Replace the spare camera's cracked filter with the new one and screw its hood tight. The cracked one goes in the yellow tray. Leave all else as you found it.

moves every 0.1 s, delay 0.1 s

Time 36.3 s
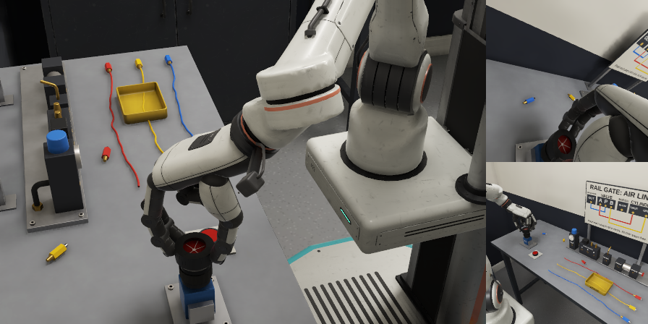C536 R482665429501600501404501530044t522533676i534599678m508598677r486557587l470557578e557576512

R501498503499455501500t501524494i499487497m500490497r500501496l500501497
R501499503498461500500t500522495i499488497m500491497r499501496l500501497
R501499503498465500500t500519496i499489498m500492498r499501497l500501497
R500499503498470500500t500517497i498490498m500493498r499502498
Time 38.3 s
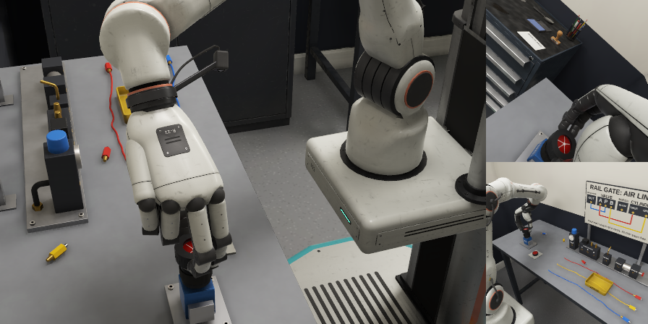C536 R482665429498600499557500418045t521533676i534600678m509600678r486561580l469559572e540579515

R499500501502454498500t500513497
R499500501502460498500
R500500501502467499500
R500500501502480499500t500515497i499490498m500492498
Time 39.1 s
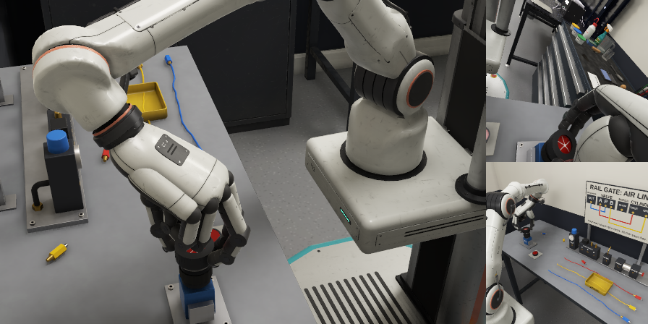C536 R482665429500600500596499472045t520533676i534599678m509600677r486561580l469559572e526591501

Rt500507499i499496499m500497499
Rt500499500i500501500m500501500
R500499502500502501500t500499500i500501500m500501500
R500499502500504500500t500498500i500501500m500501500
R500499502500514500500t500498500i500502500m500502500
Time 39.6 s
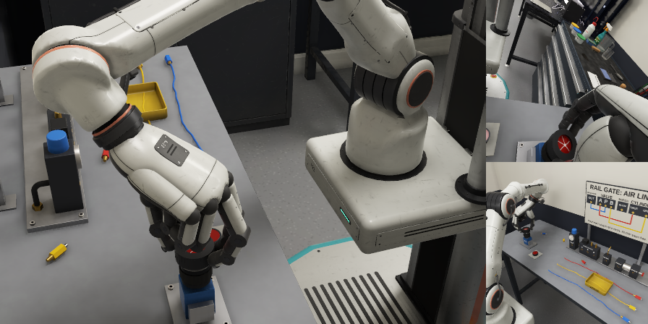C536 R482665429500600500596500470049t520531676i534601678m509602678r486561580l469559572e527591501

R500499501500527500500t500496500i500504500m500504500
R501498502499538501500
R501498502498544501500i500503500r500499501l500499501
R502497502498547501500t501499500i499501500r500497504l501497504
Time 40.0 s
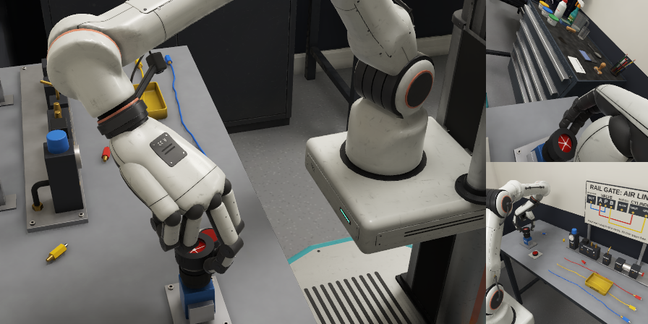C536 R482665429500600502578501438056t520528676i534605678m509606678r486561580l469559572e532585508

R501497502498547501500r500498504l501496505
R501497502498543502500r500498509l501498507
R501497502498539502500
R502497501498535502500r500500505l501500503
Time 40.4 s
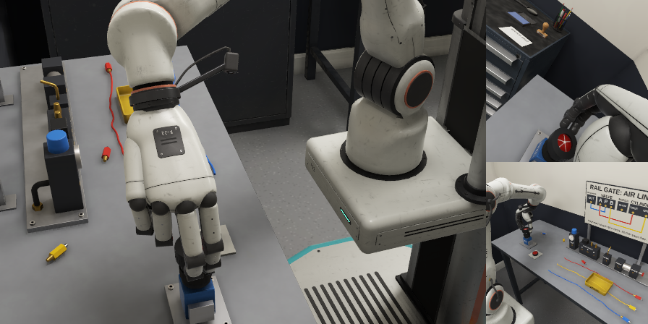C536 R482665429501600502520502402058t521527676i534606678m509606678r486558586l469555578e548575521

R502498501498532502500r500500503l501500502
R502498501499528502500r500500503l501500503
R502498501499525501500
R501498501499523501500r500499502l500500502
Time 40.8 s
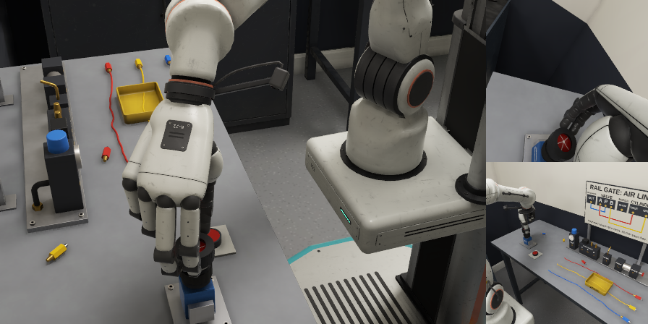C536 R482665429501600501470501405058t521527676i534606678m509606678r486558592l470555583e560572529

R501499501500522502500
R501498500500521502500
R501498500500520501500
R501499500500520501500
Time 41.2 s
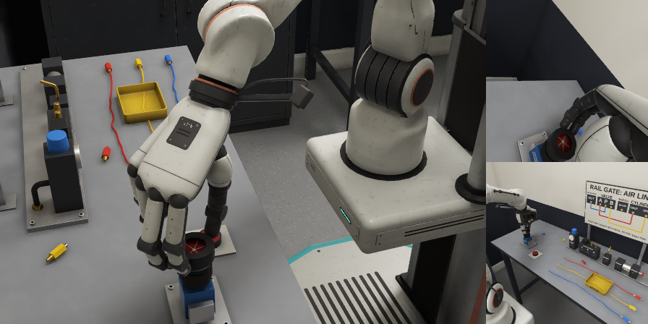C536 R482665429501600500439500421058t521527676i534606678m509606678r486557594l470555585e564571533

R501499500501521501500
R501499500501522500500
R501499501500525500500
R501499501500528501500
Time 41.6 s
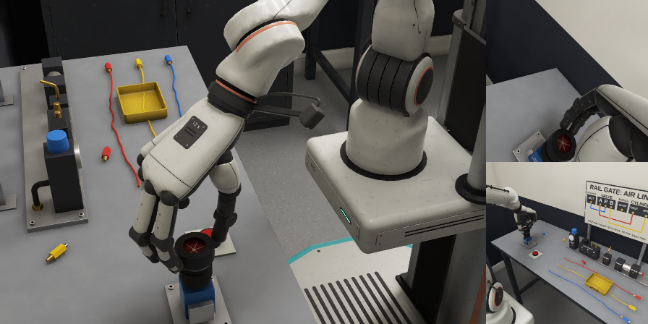C536 R482665429501600500417501444058t521527676i534606678m509606678r486557594l470555585e565571533

R500499500501533501500
R500499500501538500500
R500500500501542500500
R500500500502545500500
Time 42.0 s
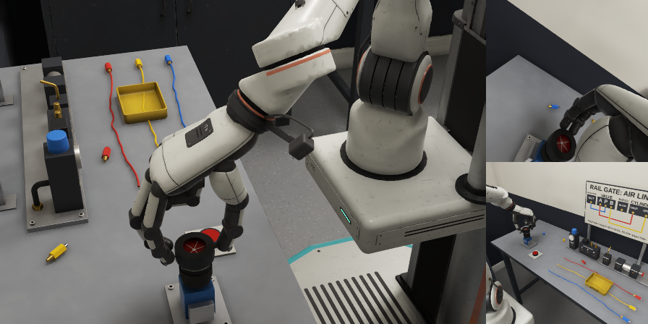C536 R482665429501600499400501491058t521527676i534606678m509606678r486557594l470555585e562572526

R500500500502546500500
R501500500502546499500
R501500500501543499500
R501501500501537499500
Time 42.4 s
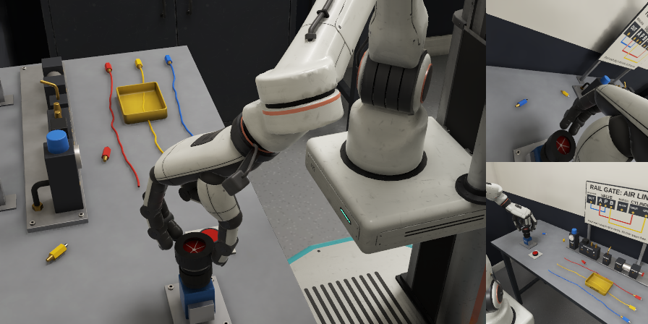C536 R482664429499600499424500565058t521527676i533606678m509606678r486557594l470555585e553580503

R500501501501526499500
R500501501501512499500
hold
hold
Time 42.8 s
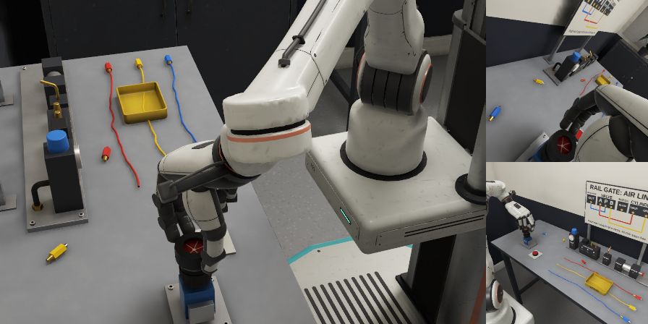C536 R482665429499600499448500585058t521527676i534606678m509606678r486557594l470555585e549584496

hold
Rt500504500i500495500m500495500
hold
R500498501500499500500t500504500i500495500m500495500
R500498501500498500500t500503500i500496500m500496500
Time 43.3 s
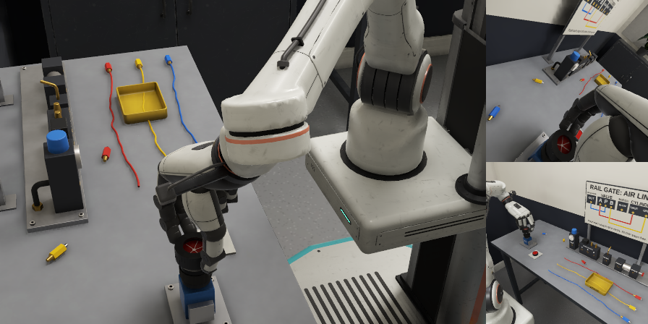C536 R482665429500600500448500585051t521530676i533602678m509602678r486557594l470555585e549584496

R501499501500497500500t501510499i500495499m499495499r500500498l501500499
R501499501500494500500t502523495i499489498m499490497r500500496l501500496
R501499501500482500500t503533491i498484496m499486495r500500496
R500499502500469500500t502530492i498485496r500500496l501501496
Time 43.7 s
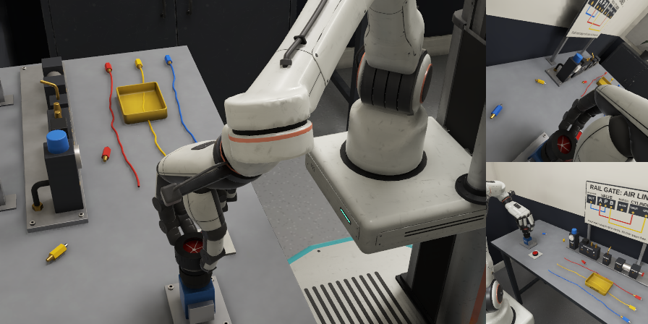C536 R482665429500600500443500582046t522532676i534600678m509599678r486557592l470555583e550583497

R500498502499459500500t502530492i498483496m500485495r500500496l501501496
R500498502499454501500t501528493i498485497m500487496r500500496
R501498502499452501500t501526494i499487497m500488496r500501496l500501497
R501498502499452501500t501524494i499488497m500489497r500501496l500501497
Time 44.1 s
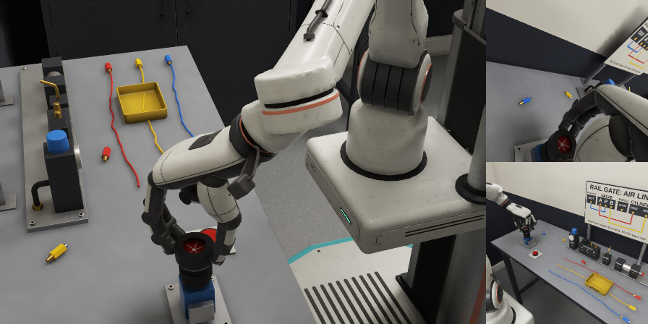C536 R482665429501600501404500528044t522533676i534599678m508599677r486557586l470556577e559574517

R501498502499455501500t501521495i499489497m500490497r499501496l500501497
R501499503499461501500t501519496i498490498m500491498r499501497l500501497
R500499502498466500500t500518496r499502498
R500499503498471500500t500517496i499490498m500491497r500502498l500501498
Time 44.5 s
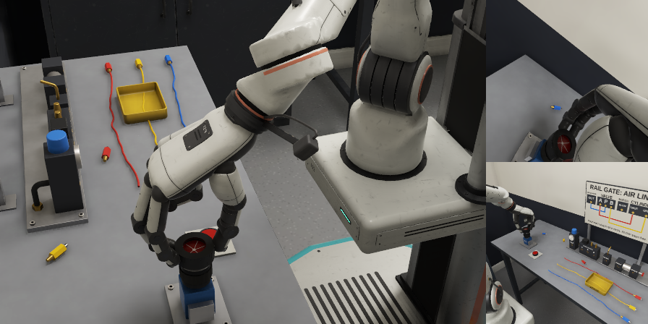C536 R482665429500600502407501464045t522533676i534600678m509599678r486558581l469558573e564571530

R500499503498475500500t500516497m500492497l500501499
R500499502499478500500i499491498r500502499
R500499502499479500500r499502499
R500499503499479499500
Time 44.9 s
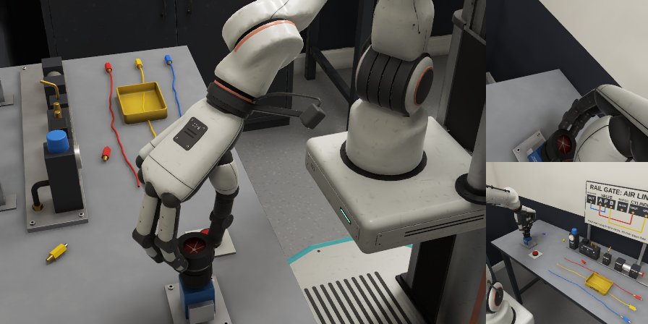C536 R482665429500600501425501434045t521533676i534599678m509599678r486560580l469559572e565571533

R500499503499479499500
R500499502499479500500
R500499502499479500500
R499499502499477499500
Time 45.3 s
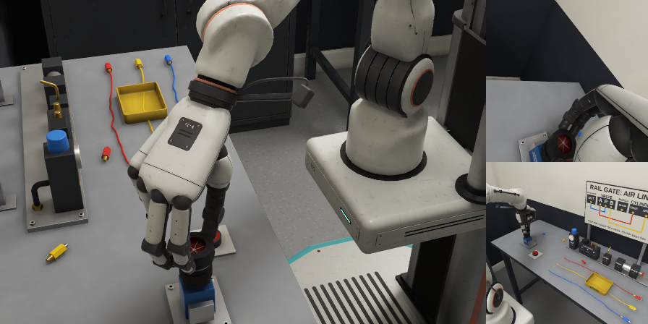C536 R482665429499600501453500411045t521533676i534600678m509600678r485561580l469559572e563572531

R499499502500475499500i498489498m500490497
R499499502500473499500
R500499502500470499500
R499499502500467499500
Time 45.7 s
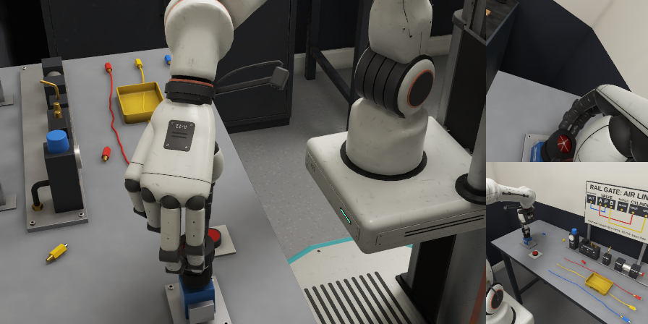C536 R482665429499600501486501401045t521533676i534600678m509600678r485561580l469559572e557572528

R499499502500463499500
R499499502500460499500
R499500502501456498500
R499500501501453498500t500515497i499490498m500491498
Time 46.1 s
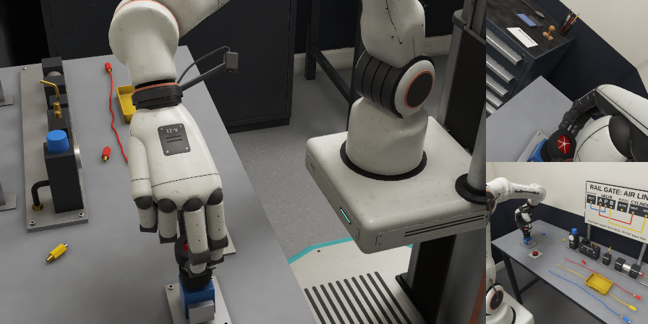C536 R482665429498600499541500409045t521533676i533600678m509600678r485561580l469559572e545576519

R499500501501454498500
R500500501502457499500
R500498501502469499500t500514497i499491498m500492497
R500496501502482499500t501513497
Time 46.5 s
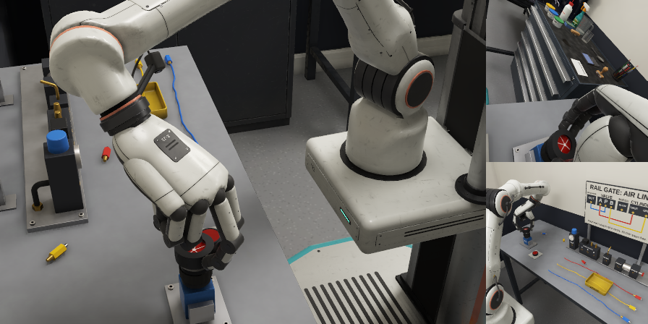C536 R482664429499600498590500456045t520533676i534600678m509600678r485561580l469559572e530587505

R500496501502492499500
Rt501515497
R500499501t501518496i498490498m500491497
Rt502519496i498489498m500490497
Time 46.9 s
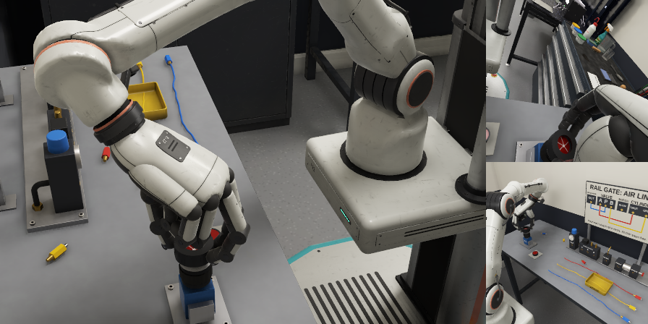C536 R482664429500600500596500472045t520533676i534599678m509599678r485561580l469559572e527591501

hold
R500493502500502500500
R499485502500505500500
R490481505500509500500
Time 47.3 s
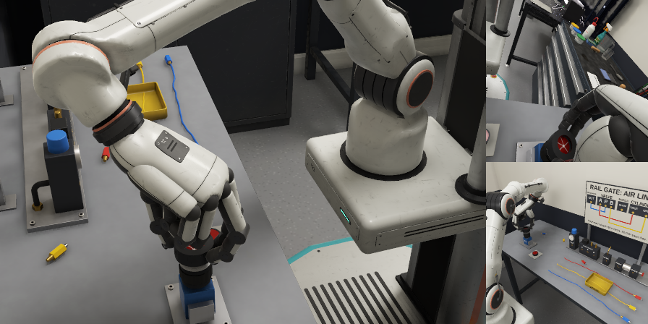C536 R482662429500600500595500469045t520533676i534599678m509599678r485561580l469559572e527590502

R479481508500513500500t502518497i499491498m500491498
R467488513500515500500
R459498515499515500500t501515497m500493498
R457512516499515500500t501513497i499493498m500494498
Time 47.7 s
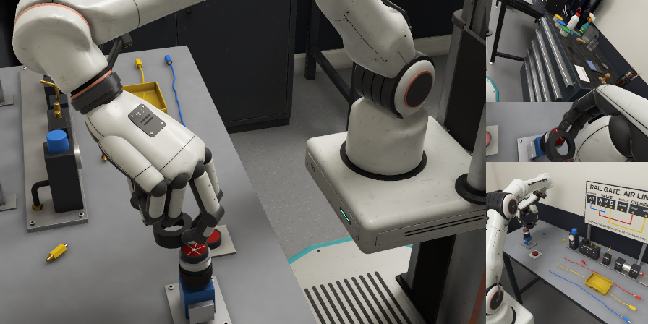C536 R473656432500600501589500454044t521533677i534599678m509599678r485561580l469559572e524591504

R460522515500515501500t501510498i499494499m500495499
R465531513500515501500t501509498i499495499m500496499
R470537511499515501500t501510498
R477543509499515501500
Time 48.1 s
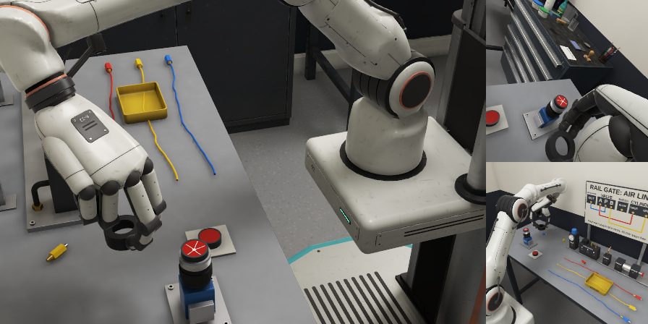C536 R455664438501600501576500435045t521532676i534599678m509599678r485561580l469559572e515596507

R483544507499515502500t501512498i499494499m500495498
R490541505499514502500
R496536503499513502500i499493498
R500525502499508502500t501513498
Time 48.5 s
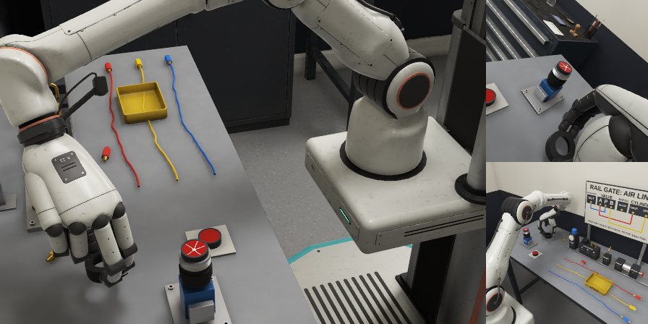C536 R447686441502600501557500418045t521532676i534599678m509599678r485561580l469559572e513597509

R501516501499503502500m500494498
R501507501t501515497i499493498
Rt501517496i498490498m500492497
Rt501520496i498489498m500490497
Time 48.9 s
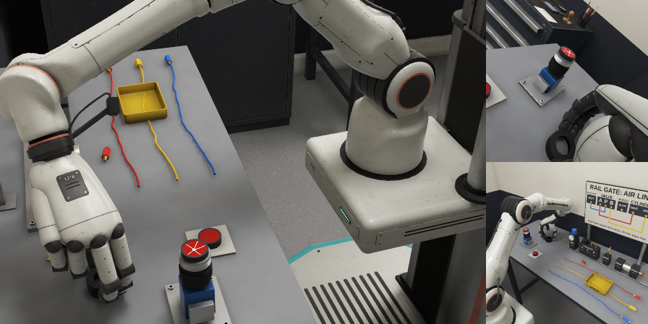C536 R446690441500600500552500415045t521533676i534599678m509599678r485561580l469559572e513596510

Rt502523494i498486497m500488496
Rt501520496i498488498m500489497
Rt500508499i499495499m500496499
Rt500499500i500501500m500501500
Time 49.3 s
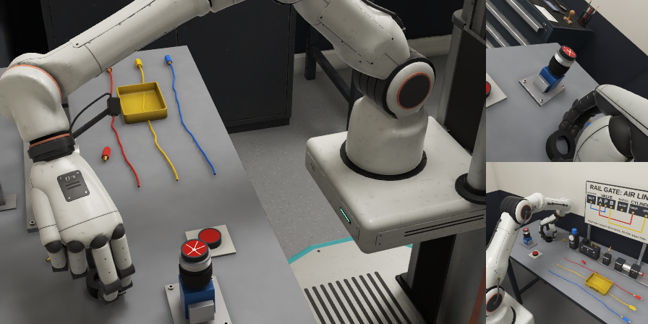C536 R446691441500600500552501415045t521534676i534600678m509600678r485561580l469559572e513596510

Rt500499500
Rt500498500i500501500m500501500
Rt500498500i500502500m500502500
R502500501500501500500t500498500i500503500m500503500
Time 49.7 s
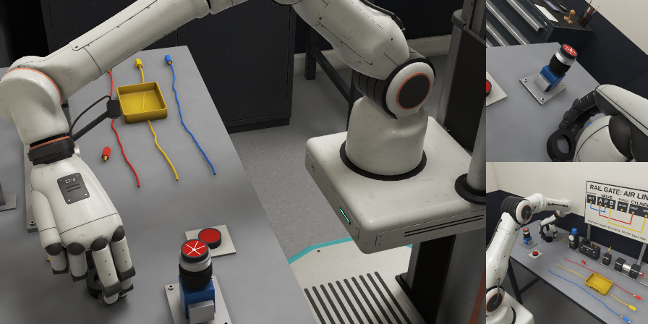C536 R446692441500600500552500415049t521531676i534602678m509601678r485561580l469559572e513597510

R501491501500502500500t500498500
R501479500500504500500t500499500m500502500r500498503l501498503
R507466498499510500500t500499500r501496505l500498505
R515458496499515500500r501498508l501497505
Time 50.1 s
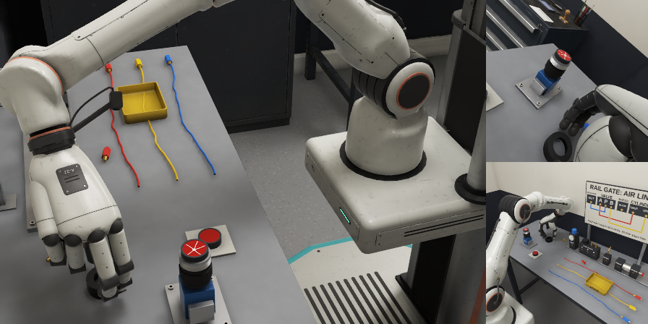C536 R447686441500600500547500412054t521529676i534604678m509604678r486559582l469558574e515595511

R524454494500517501500r501499505l500498507
R530456492500518500500t500499501r500500503l501500505
R535458490500519500500r499500503l500501504
R539463489500518500500r499500503l501500503
